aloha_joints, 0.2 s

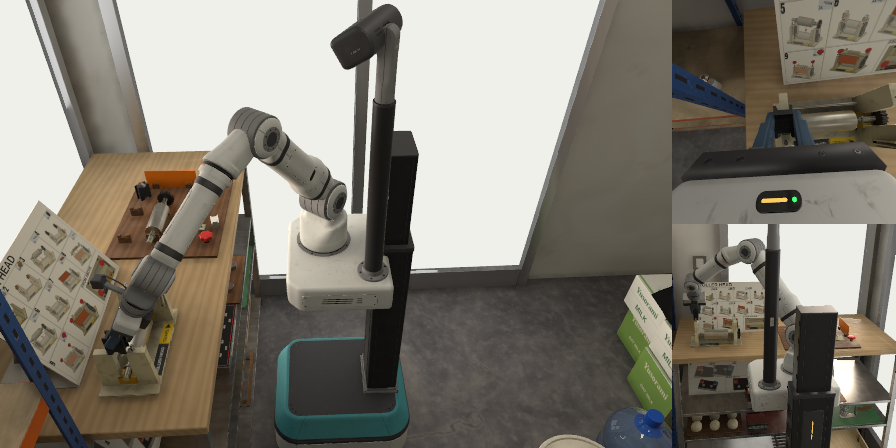R joints -53 33 91 -43 41 81, 538 458 179, 57 0 -82, 1 -100 1, 24. Torso joints 556. Base. Camera 84 1231 1099, -4 -78 -62, -100 4 1
[-0.917, 0.578, 1.594, -0.753, 0.720, 1.419, 0.22, 0.556, 0.000, 0.000, 0.000]

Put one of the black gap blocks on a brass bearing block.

[-0.917, 0.585, 1.597, -0.761, 0.712, 1.429, 0.00, 0.556, 0.000, 0.000, 0.000]
